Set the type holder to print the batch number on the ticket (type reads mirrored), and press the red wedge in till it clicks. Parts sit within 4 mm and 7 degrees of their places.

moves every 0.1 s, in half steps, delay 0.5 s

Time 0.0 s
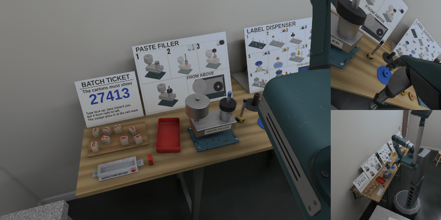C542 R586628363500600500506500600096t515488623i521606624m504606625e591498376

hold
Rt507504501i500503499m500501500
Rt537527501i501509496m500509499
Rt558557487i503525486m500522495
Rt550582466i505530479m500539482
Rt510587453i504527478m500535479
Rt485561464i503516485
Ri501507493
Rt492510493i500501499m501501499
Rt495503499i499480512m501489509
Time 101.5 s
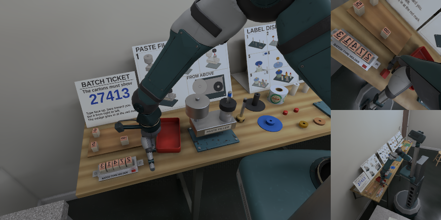C542 R478640339510580440488560579058t515488623i524579598m505540564e533515321

Rt498533503
Rt500542500
Rt502538497
Rt503528495
Rt502514496
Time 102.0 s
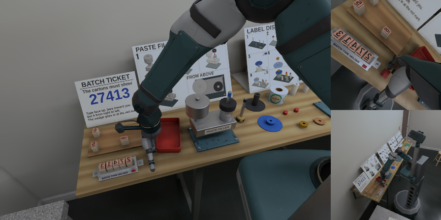C542 R478640339510580440488560579047t515498625i524579598m505540564e533515321

Rt501503499
Rt500502499
Rt500497500
Rt500503499
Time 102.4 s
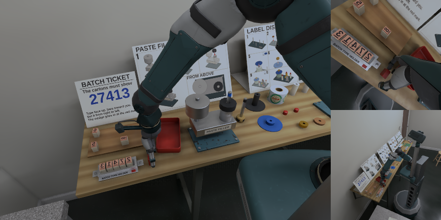C542 R478640339510580440488560579002t516544623i524579598m505541563e533515321

Rt501504498
Rt501508497
hold
Rt501505497
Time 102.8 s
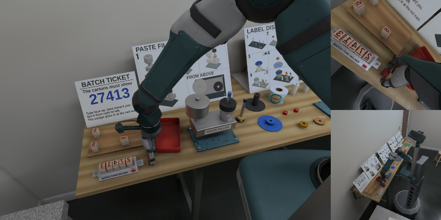C542 R478640339510580440488560579000t516545622i524579598m505540564e533515321

Rt501504497
Rt501503497
Rt502505496
Rt502508495
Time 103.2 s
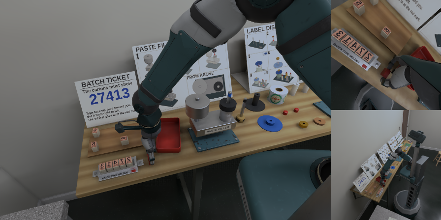C542 R478640339509580440488560579000t516548621i524580598m505540564e533515321

R502494499
R502468499
R495440498501502502500
R469432496500506500500
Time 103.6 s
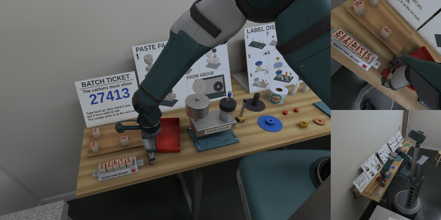C542 R478640339509580440488560579000t516548620i524581598m505540564e533515321

R443448494499512498500
R438482494498512496500
R452510496499510498500
R476516497
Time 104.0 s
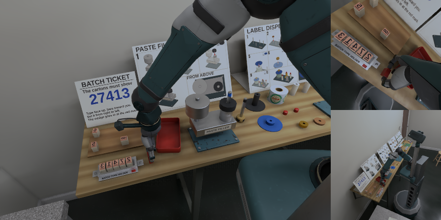C542 R478634339509580441488560579000t516549619i524582598m505540564e536511319

hold
hold
hold
hold
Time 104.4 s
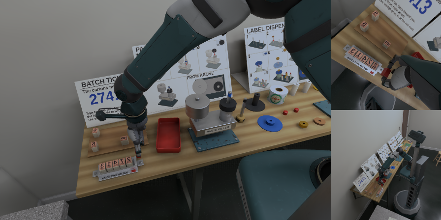C542 R467628337506579440495561579000t516549619i524582598m505540564e532514318

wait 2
R499512498503498505500
R498524496505494509500
R493524495505494509500
R486512496
R484504495
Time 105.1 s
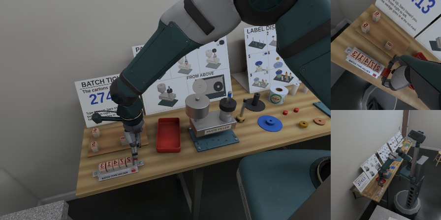C542 R466629337505580440495561579000t516549619i524582598m505540564e531515318

R485502497501500502500
R490500498
hold
hold
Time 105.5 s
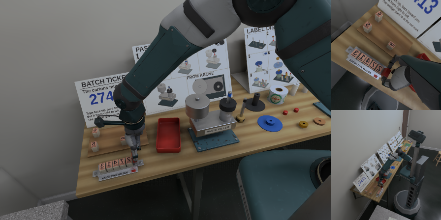C542 R464633337503581442490558581000t516549619i524582598m505540564e530516318

hold
R500500500
hold
hold
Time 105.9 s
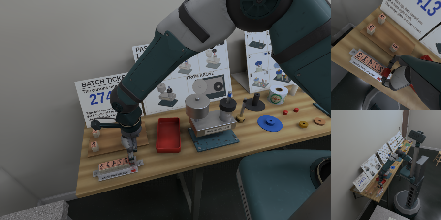C542 R462634336502581442489558581000t516549619i524582598m505540564e529516318

R502502499501498502500
R504504498504492507500
R504506498505492509500
R502506499
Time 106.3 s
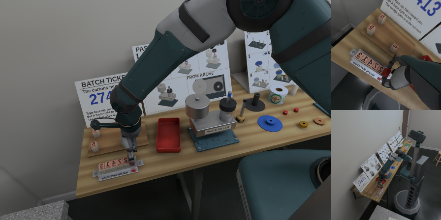C542 R462634336502581442489558581000t516549619i524582598m505540564e529516318

R501506502501498502500
R499504503
R499504503
R501506502t515505497
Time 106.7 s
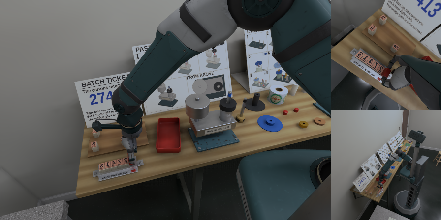C542 R462635336501582443484556581000t516549619i524582598m505540564e530516317

R500508500t516505497
R500508500t514505496
R499508498t508505497
R501508497t502506498
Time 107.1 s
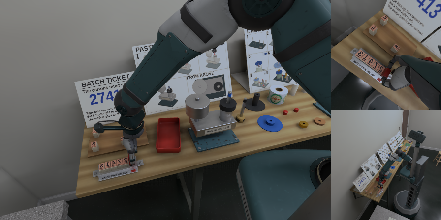C542 R462636336501583444483556581000t516549619i524582598m505540564e529516318

R501508497t497506499i500498500
hold
hold
hold
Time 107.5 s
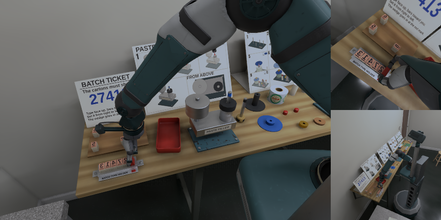C542 R462637336501583444483555581000t530548618i524582598m505540564e529517318

Rt496489504
Rt494469505
Rt497465503
R500500500t496458500i500501500
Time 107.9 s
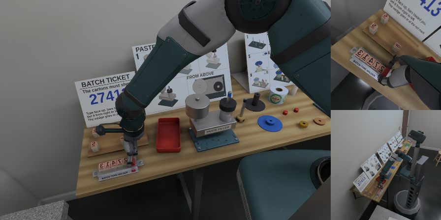C542 R462638336501583444483555581000t528548620i524581598m505540564e529517318

Rt495463497
Rt494477498
Rt495489499
Rt496496500
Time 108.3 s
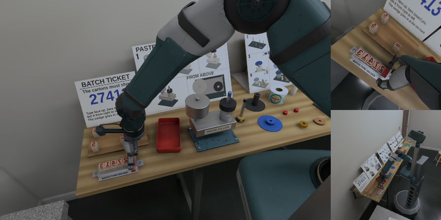C542 R462638336501583444483556581022t524523625i524580598m505540564e528517318

hold
hold
R500472500
R500446500502496504500
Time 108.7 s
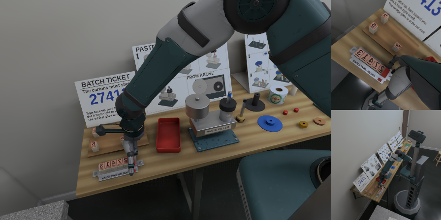C542 R462638336501583444483556581057t518489623i524581598m505540564e528517318

R499438503511480517500
R500452504521460532500
R498468505532448540500
R498478505540444542500
